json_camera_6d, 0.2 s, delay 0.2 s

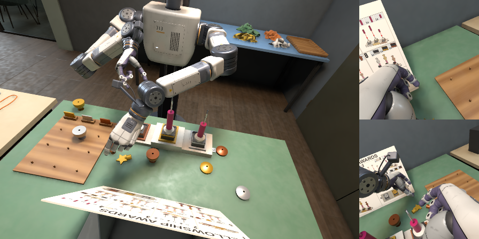R -173 -148 689, 48 87 9, -72 46 -52, 46, tips 15 5 124, 15 88 125, 7 43 74, -10 40 66, -21 39 60. L -228 83 604, -50 53 68, 27 -65 71, 46, tips 15 -5 124, 15 -88 125, 6 -44 74, -10 -40 66, -21 -39 59. Base. Camera 1417, 12 -71 -69
{"right": {"position": [-0.173, -0.148, 0.689], "rotation": [0.497, -0.187, -0.848, -0.720, 0.457, -0.523], "gripper": 0.046, "thumb": [0.015, 0.005, 0.124], "index": [0.015, 0.088, 0.125], "middle": [0.007, 0.043, 0.074], "ring": [-0.010, 0.040, 0.066], "little": [-0.021, 0.039, 0.060]}, "left": {"position": [-0.228, 0.083, 0.604], "rotation": [-0.822, -0.537, -0.189, 0.265, -0.655, 0.708], "gripper": 0.046, "thumb": [0.015, -0.005, 0.124], "index": [0.015, -0.088, 0.125], "middle": [0.006, -0.044, 0.074], "ring": [-0.010, -0.040, 0.066], "little": [-0.021, -0.039, 0.059]}, "base": [0.000, 0.000, 0.000]}

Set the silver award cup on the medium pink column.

{"right": {"position": [-0.269, -0.141, 0.729], "rotation": [0.561, -0.006, -0.828, -0.746, 0.429, -0.509], "gripper": 0.046, "thumb": [0.015, 0.005, 0.124], "index": [0.015, 0.088, 0.125], "middle": [0.007, 0.043, 0.073], "ring": [-0.010, 0.040, 0.066], "little": [-0.021, 0.039, 0.060]}, "left": {"position": [-0.319, 0.047, 0.646], "rotation": [-0.824, -0.512, -0.243, 0.203, -0.666, 0.717], "gripper": 0.046, "thumb": [0.015, -0.006, 0.124], "index": [0.015, -0.089, 0.125], "middle": [0.006, -0.044, 0.074], "ring": [-0.010, -0.040, 0.066], "little": [-0.021, -0.039, 0.059]}, "base": [0.000, 0.000, 0.000]}
